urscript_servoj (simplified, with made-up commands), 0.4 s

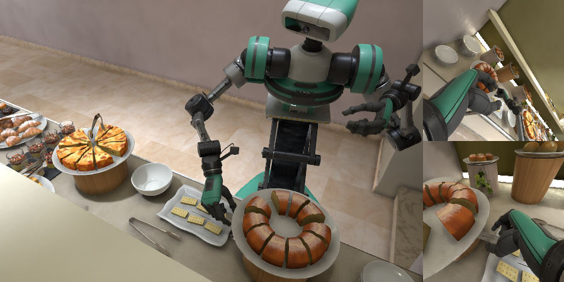R joints 46 44 -34 91 54 -49 52, 652 -195 93, 16 60 -79, 97 -25 1, 19, tips 15 23 124, 15 70 125, 6 44 74, -10 40 66, -21 39 59. L joints 27 37 5 142 64 -70 103, 449 101 364, 19 -97 -12, -93 -22 29, 28, tips 15 -25 124, 24 -69 125, 7 -69 125, -10 -40 66, -21 -39 60. Torso joints 203. Camera 1218 -126 809, -78 -18 -60, -23 97 0
right: servoj([0.8092, 0.7642, -0.5943, 1.5815, 0.9409, -0.8590, 0.9066])
right: rq_move(205)
right: set_thumb([0.015, 0.023, 0.124])
right: set_index([0.015, 0.070, 0.125])
right: set_middle([0.006, 0.044, 0.074])
right: set_ring([-0.010, 0.040, 0.066])
right: set_little([-0.021, 0.039, 0.059])
left: servoj([0.4693, 0.6437, 0.0855, 2.4856, 1.1124, -1.2271, 1.8061])
left: rq_move(180)
left: set_thumb([0.015, -0.025, 0.124])
left: set_index([0.024, -0.069, 0.125])
left: set_middle([0.007, -0.069, 0.125])
left: set_ring([-0.010, -0.040, 0.066])
left: set_little([-0.021, -0.039, 0.060])
set_torso([0.203])

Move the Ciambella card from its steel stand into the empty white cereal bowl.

right: servoj([0.8086, 0.7626, -0.5950, 1.5816, 0.9374, -0.8576, 0.9091])
right: rq_move(224)
right: set_thumb([0.015, 0.028, 0.124])
right: set_index([0.015, 0.065, 0.125])
left: set_middle([0.007, -0.068, 0.125])
left: set_ring([-0.010, -0.040, 0.065])
